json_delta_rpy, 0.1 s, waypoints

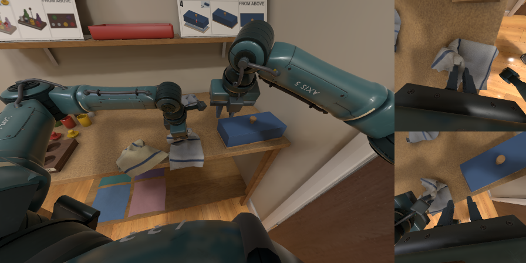R 466 58 245, 40 15 -90, 34 -94 -1, 31. L 452 202 126, 36 4 -93, -83 -43 -34, 12. Base. Head 19 41. Camera 109 27 476, 71 24 -66, 32 -95 0

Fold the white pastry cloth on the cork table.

{"right": {"position": {"x": 0.1, "y": 0.0, "z": 0.1}, "rotation": {"roll": -0.2, "pitch": -0.6, "yaw": -0.1}}, "left": {"position": {"x": -17.0, "y": -10.2, "z": -10.9}, "rotation": {"roll": 2.9, "pitch": -4.1, "yaw": 0.8}, "grip": 0.08}, "base": {"forward": -0.1, "left": 0.1, "turn_left": 0.0}, "head": {"pan": -0.8, "tilt": 0.0}}
